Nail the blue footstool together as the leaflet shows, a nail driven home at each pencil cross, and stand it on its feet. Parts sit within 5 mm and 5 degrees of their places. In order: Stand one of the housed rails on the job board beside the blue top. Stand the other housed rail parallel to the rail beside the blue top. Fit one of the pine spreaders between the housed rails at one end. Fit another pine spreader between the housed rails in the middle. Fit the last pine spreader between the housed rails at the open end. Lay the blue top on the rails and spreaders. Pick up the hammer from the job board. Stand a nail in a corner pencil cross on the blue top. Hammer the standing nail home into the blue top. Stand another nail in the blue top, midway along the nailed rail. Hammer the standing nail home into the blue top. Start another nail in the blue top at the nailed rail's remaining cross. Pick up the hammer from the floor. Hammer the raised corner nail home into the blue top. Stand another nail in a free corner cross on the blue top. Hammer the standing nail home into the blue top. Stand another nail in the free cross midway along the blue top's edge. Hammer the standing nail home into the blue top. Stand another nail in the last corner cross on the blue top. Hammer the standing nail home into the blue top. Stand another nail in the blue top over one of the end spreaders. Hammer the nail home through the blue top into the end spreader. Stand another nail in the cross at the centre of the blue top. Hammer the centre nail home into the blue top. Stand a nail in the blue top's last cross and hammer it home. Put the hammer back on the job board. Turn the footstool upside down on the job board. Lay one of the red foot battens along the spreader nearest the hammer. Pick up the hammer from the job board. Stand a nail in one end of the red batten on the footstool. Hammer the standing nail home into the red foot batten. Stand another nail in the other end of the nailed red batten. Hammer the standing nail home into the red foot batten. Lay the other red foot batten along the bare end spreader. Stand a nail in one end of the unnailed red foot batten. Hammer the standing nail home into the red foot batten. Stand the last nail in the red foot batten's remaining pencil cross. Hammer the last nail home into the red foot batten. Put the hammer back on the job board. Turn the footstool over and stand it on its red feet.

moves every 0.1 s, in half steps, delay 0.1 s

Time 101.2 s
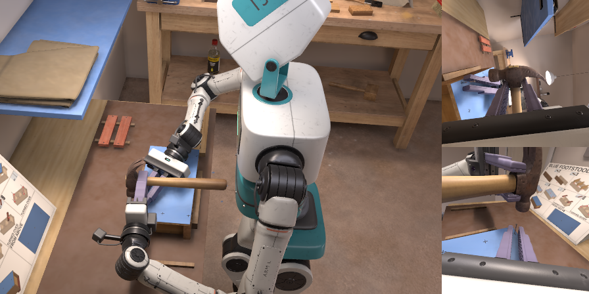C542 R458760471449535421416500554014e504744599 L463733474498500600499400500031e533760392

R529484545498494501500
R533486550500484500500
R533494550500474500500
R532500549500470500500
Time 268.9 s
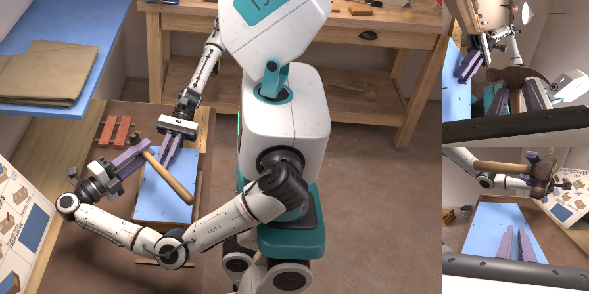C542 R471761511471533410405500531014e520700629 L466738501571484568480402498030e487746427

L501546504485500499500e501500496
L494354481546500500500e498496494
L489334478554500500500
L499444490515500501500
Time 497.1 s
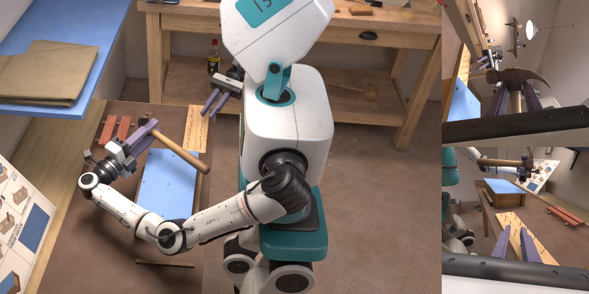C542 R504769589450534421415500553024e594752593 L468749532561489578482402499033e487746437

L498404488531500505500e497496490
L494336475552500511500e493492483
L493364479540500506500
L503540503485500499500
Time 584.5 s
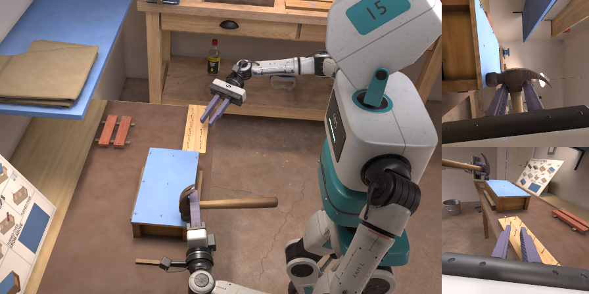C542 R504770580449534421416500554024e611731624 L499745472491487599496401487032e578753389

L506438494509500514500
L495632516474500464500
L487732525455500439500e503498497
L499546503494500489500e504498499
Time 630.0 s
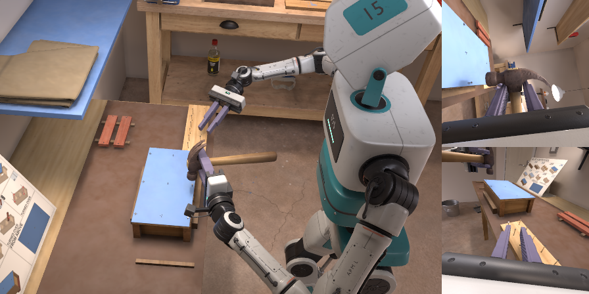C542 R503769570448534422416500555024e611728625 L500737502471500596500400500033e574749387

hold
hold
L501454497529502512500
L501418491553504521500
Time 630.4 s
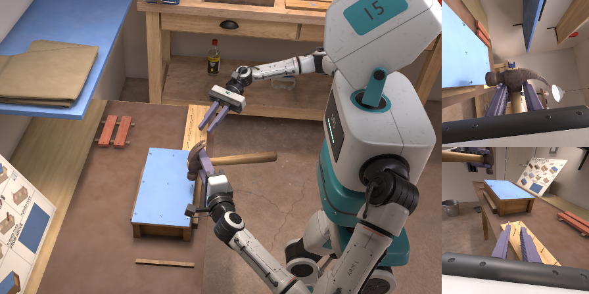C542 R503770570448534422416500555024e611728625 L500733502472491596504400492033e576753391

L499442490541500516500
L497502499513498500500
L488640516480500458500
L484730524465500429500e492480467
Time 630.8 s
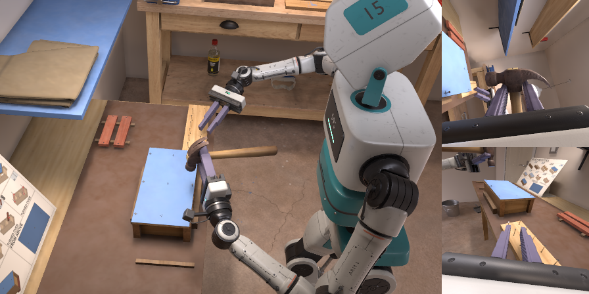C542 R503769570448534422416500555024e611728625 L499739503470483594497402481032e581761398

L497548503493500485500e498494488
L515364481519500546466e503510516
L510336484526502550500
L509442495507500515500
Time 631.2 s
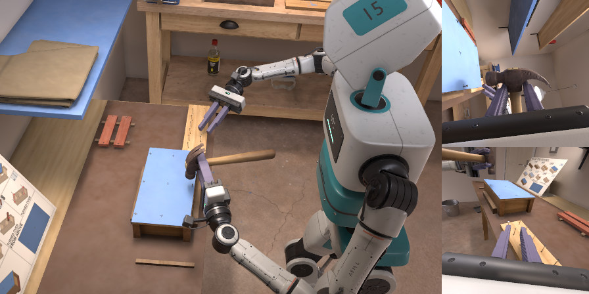C542 R503770570448534422416500555024e611728625 L499727501473474593509404475032e580761399

L492634515480500458500
L482730523467500431500e495482472
L497548503494500487500e500496494
L516364484515500546500e499506509
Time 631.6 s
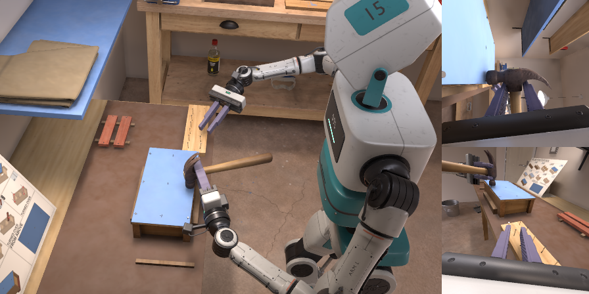C542 R503769570448534422416499555024e611728625 L499747503469490595489402486032e580759396

L511334482525500551500e497514524
L508440493507500517500e495500506
L492630513483500459500e506494486
L481730525469500430500e497486478
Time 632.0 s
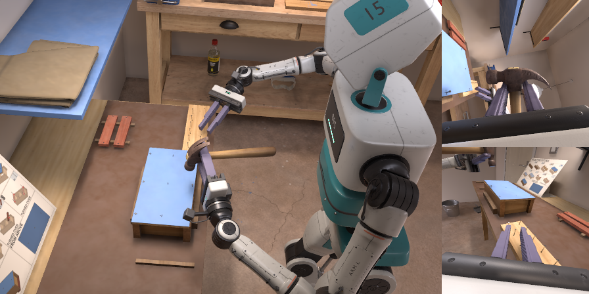C542 R503769570448534422416499555024e611728625 L499739503471484594497402482031e580760397

L495548504496500487500e503498497
L514362479520498548500e509516520
L511334482525500551500e502518527
L509438495507500517500e495500506
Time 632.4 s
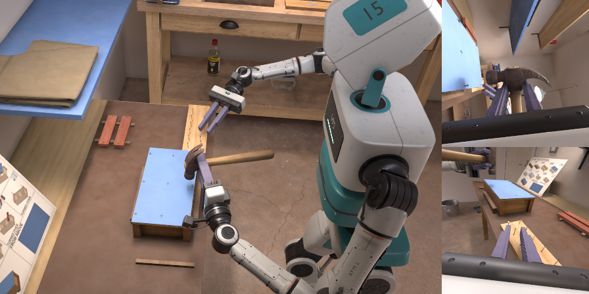C542 R503770570448534422416500555024e611728625 L499728501473475593508403476031e580761399

L492632515481500460500e504490480
L482730523467500431500e496484474
L496546501494500487500e503498495
L515362481520500548500e505512517
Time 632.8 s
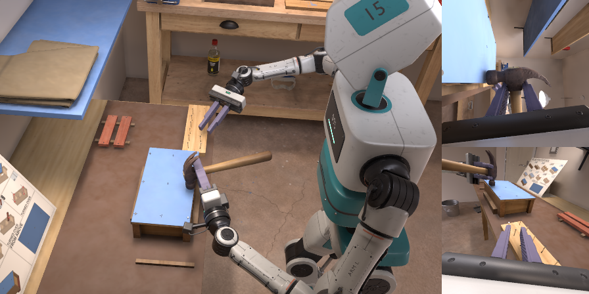C542 R503769570448534422416499555024e611728625 L499747503469491595489402487030e580759396

L510334484526500550500
L507440496507500515500
L492632513481500460500
L481728521467500431500e498484475
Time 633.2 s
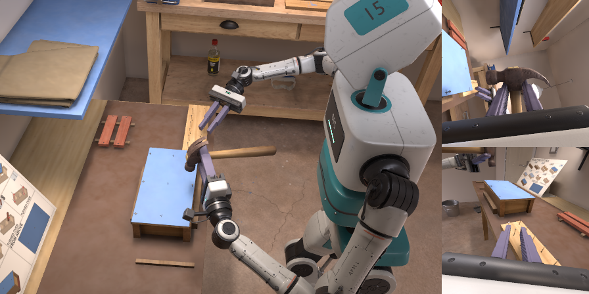C542 R503769570448534422416499555024e611728625 L499739503471484594497402482031e580760397

L497546503496500487500e503498495
L515362483520498548500e505512515
L512334484526500550500e502518525
L508438493507500515500
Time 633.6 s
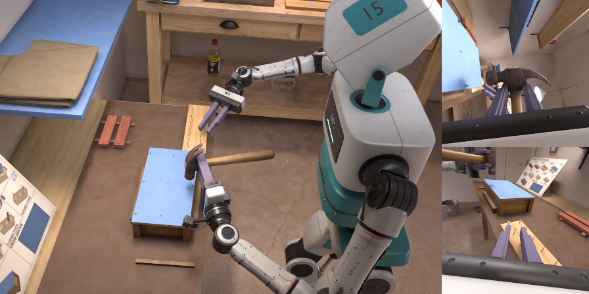C542 R503770570448534422416500555024e611728625 L499728501473475593508403477031e580761398

L492630513483500459500
L482730523468500432500e497484478
L497548503494500487500e501498496
L514370483515500546500e501506508
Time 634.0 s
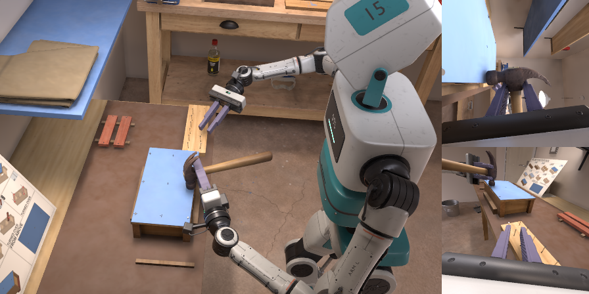C542 R503769570448534422416499555024e611728625 L499747503469490594488402486030e580759396

L510374493498502539500
L509484503463500503500
L504540501465498488500
hold
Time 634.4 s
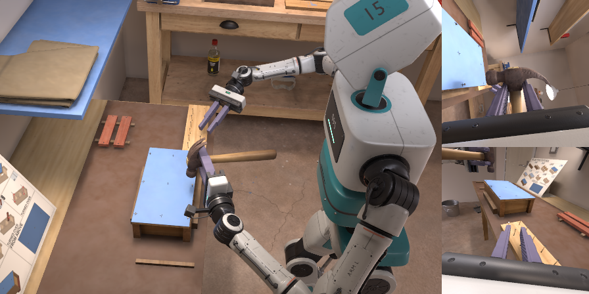C542 R503769570448534422416500555024e611728625 L500737503470499596500400499031e574749387

hold
hold
L502454499532502515500
L502418493557504528500
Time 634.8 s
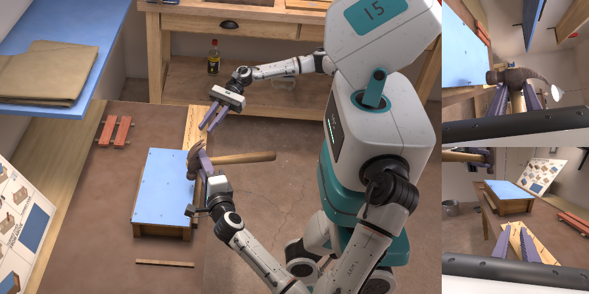C542 R503769570448534422416500555024e611728625 L500733503472490596504400491031e576754391

L499440490545500522500
L497500497515498501500
L488642514482498457500
L482732523466500431500e502484468
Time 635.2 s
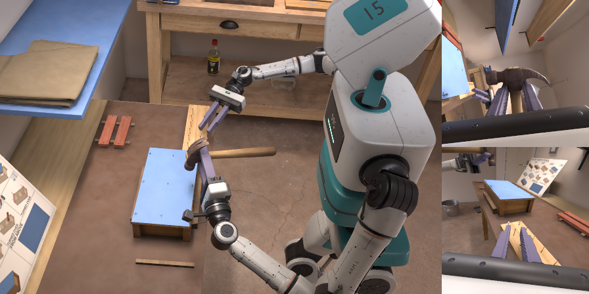C542 R503769570448534422416500555024e611728625 L499739503470479593500402478031e582762400

L497548503493500485500e501496489
L514360483519498546500e499508515
L512332484526500550500e496514528
L509440495507500515500e494498506
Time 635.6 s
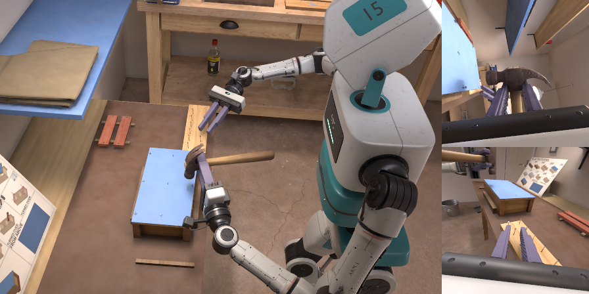C542 R503770570448534422416500555024e611728625 L499728502473471592511404473031e581763401

L492632513483500459500e509494482
L480732523467500431500e502488474
L497548503494500487500e503500497
L515360483520500548500e502510518
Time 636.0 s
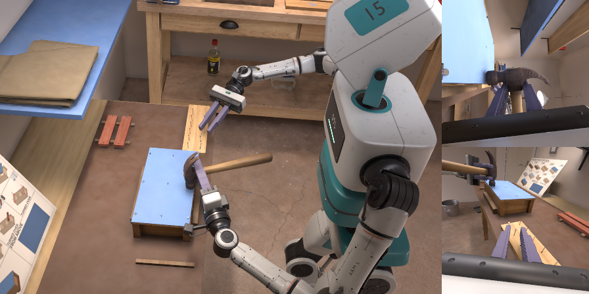C542 R503769570448534422416499555024e611728625 L499747503468487594491402483030e582761398

L512332484526500550500
L508438493507500517500
L492632513481502460500
L480730523467500431500e499484471
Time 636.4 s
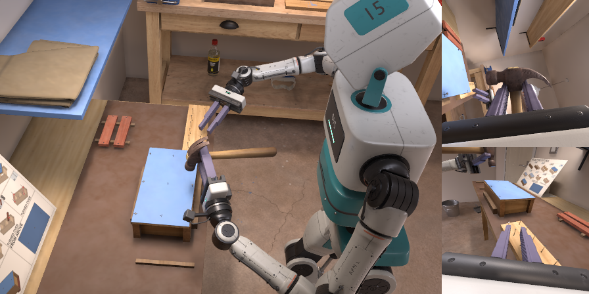C542 R503769570448534422416499555024e611728625 L499739503471480593499402479031e581762400

L497546505494500487500e502498493
L515360483518498549500e502510518
L512332484526500550500e496514528
L508438493507500517500e494500506
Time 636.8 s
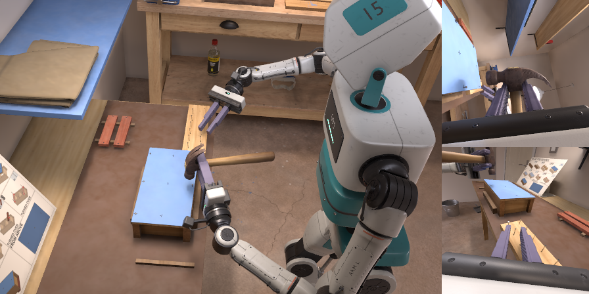C542 R503770570448534422416500555024e611728625 L499728502473472592511404474031e581762401

L492630513483500461500e509496482
L480730523469500430500e500486475
L497546503494500487500e503498497
L514360483517498547500e500510519
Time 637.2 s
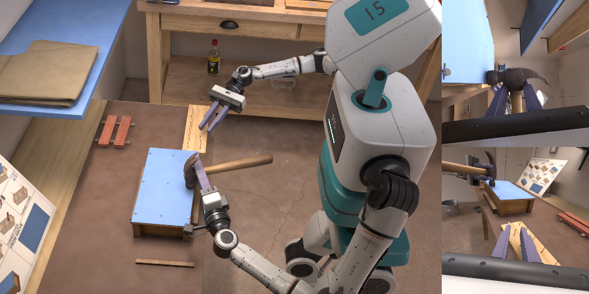C542 R503769570448534422416499555024e611728625 L499747503468486594491402483031e582761398

L512332484526500550500e494514527
L508438493507502517500
L492630513481502460500
L480730523467500431500e502486472
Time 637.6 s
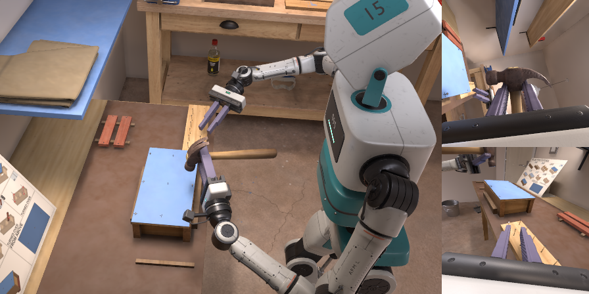C542 R503769570448534422416499555024e611728625 L499739503471480593499402479031e581762399

L497548505494498487500e505498494
L515360483517498547500e502510518
L512332484526500550500e494514527
L509440495509502516500
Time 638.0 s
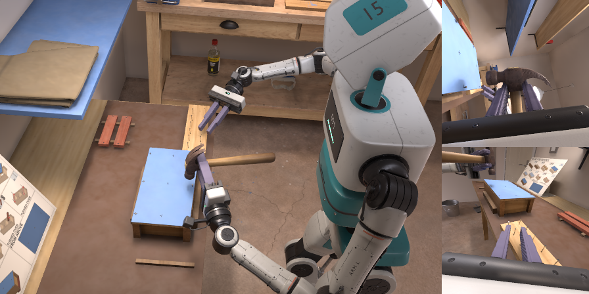C542 R503770570448534422416500555024e611728625 L499728502473471592511404473031e581763402

L492632515481502460500
L480728523466500431500
L497546503494498487500e504498492
L515360481519498546500e500508515
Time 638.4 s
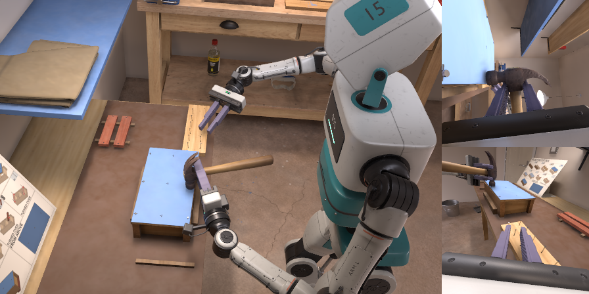C542 R503769570448534422416499555024e611728625 L499748504469487594491402484031e581761398

L511330482528500550500e496514528
L509438495507500517500
L492632515483500461500
L480732523467500431500e500486475
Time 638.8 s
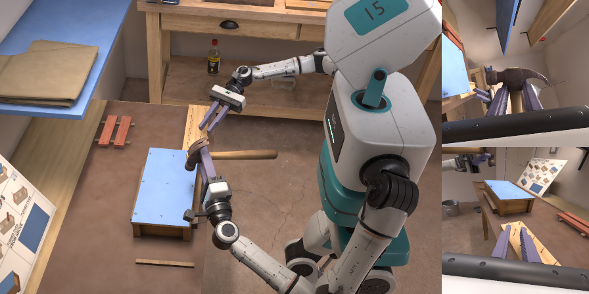C542 R503769570448534422416499555024e611728625 L499739503470480593499402479031e582762400

L497546503494500487500e502496493
L513360481520498548500e501510516
L511332482526500550500e494514527
L508438493507502515500
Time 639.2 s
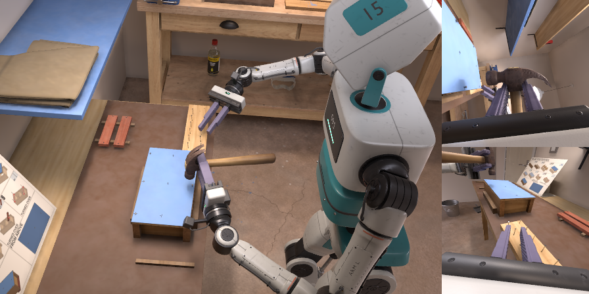C542 R503770570448534422416500555024e611728625 L499728502473471592511404473031e581763401

L492630515481502460500
L480730523467500431500e500486475
L497548503494500487500e504498492
L513360481520498548500e501508516
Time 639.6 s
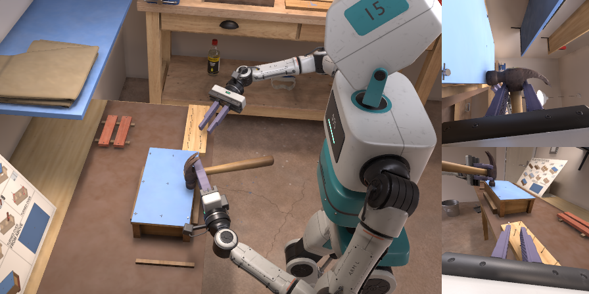C542 R503769570448534422416499555024e611728625 L499748503469487594491402483031e581761398

L512332484526500550500e496512527
L509438495507500515500
L492632515479500460500
L480730523467500431500e499486471
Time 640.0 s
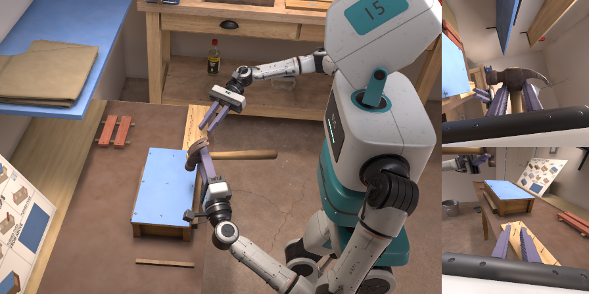C542 R503769570448534422416499555024e611728625 L499739503470480593499402479031e581762399

L497546503496500487500e502498493
L515366481513500546500e498502507
L512372490493502536500e470464464
L511486503455500497500e440402404
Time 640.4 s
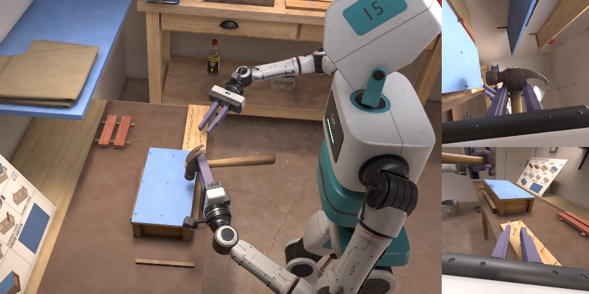C542 R503770570448534422416500555024e611728625 L499732503472482594507402483031e578759396

L504540499462498485500e459418423
Le485466473
hold
L502494499
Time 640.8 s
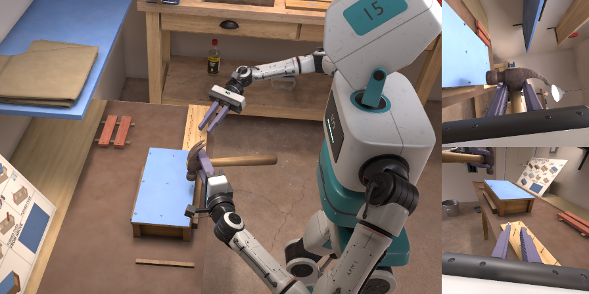C542 R503769570448534422416500555024e611728625 L500737503471500596500400500031e573748386

hold
hold
L500498500
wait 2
L503458501528502516500
L503424497554504531500
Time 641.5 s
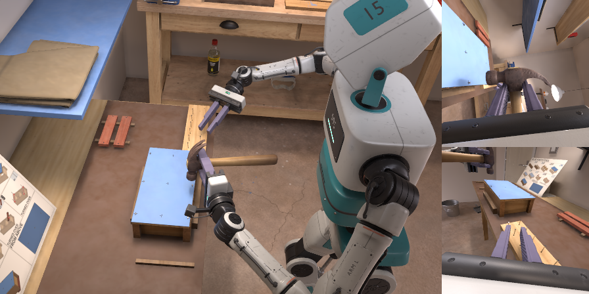C542 R503769570448534422416500555024e611728625 L500736502471497596502400498031e576753390

L500444494541500523500
L497502499513498500500
L488644514482500457500
L483734524467500431500e497486471
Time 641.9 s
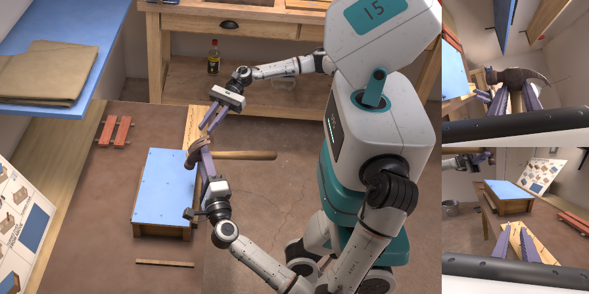C542 R503769570448534422416500555024e611728625 L500732502472475593509403477030e581762399

L497548503493500485500e501496489
L514362483514498544500e497502505
L511334482522500550500
L509440495505500515500
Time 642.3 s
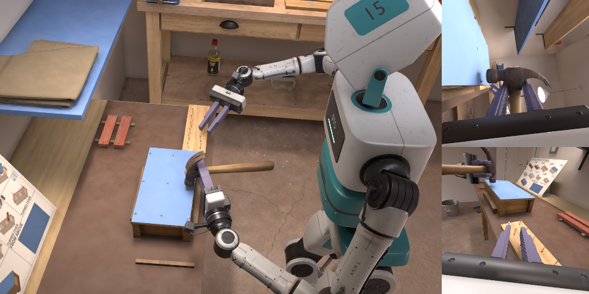C542 R502770570448534422416500555024e611728625 L499731502473472592511404475030e581763401

L492636515478500459500
L482732523467500431500e498484473
L497548503496500487500e501498496
L512362484514498544500e496502508
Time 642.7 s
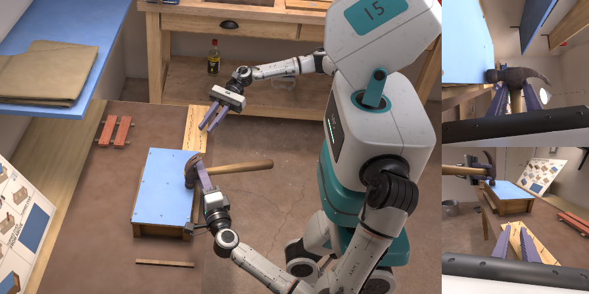C542 R503769570448534422416499555024e611728625 L498748504469487594491402483032e581761398

L509334482524500549500e495512523
L508440493507500517500e494500506
L492634513483500461500e508494485
L482730523468500432500
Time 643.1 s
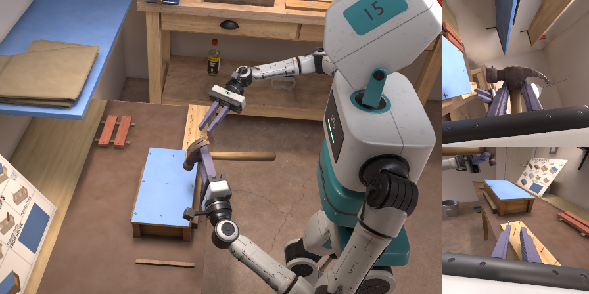C542 R503769570448534422416499555024e611728625 L500732502472476593509403477030e581761398

L497546503494500487500
L514362483514498544500e498504507
L509334482526500550500e494512521
L509438495507500517500e494500506
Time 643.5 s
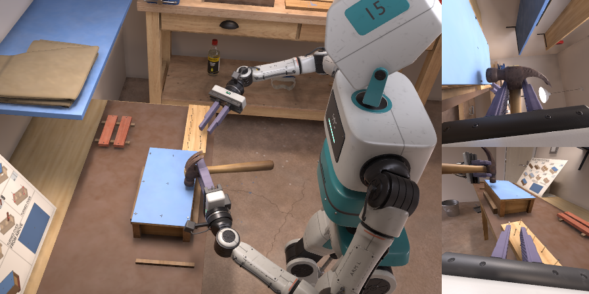C542 R502770570448534422416500555024e611728625 L499731502472474593510403476030e580762400

L492632513483500461500e508494485
L482730523467500431500
L497548503494500487500
L514364483514498544500
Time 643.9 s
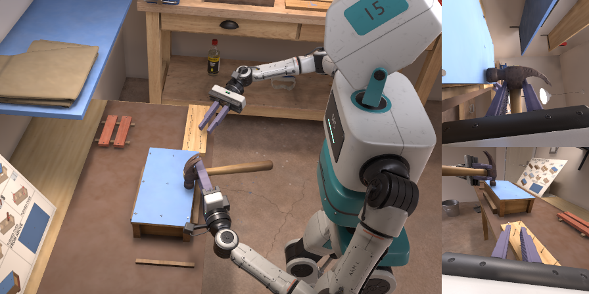C542 R503769570448534422416499555024e611728625 L498748504469488594490402484032e581761398

L509334481526500550500e497512522
L506438494507500517500e492498502
L492630513482500462500e505494484
L482730523467500431500e499486477
